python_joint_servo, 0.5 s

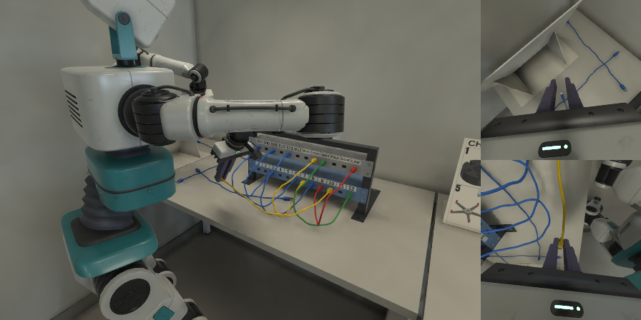R joints 94 47 -108 130 -92 48 -11, 326 -38 130, -1 50 -87, -100 -3 0, 13. L joints 120 49 -117 115 -97 99 -50, 452 341 239, 17 47 -87, 94 -34 0, 23. Torso joints 340. Base. Camera -152 -754 530, 58 73 -36, 78 -62 0
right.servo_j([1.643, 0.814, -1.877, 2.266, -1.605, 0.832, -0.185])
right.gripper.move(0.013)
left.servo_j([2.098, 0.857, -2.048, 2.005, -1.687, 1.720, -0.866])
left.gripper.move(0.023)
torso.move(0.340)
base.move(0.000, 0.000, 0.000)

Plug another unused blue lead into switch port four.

right.servo_j([1.846, 1.069, -1.780, 2.369, -1.639, 1.008, 0.377])
right.gripper.move(0.000)
left.servo_j([2.099, 0.857, -2.047, 2.004, -1.686, 1.721, -0.867])
torso.move(0.339)
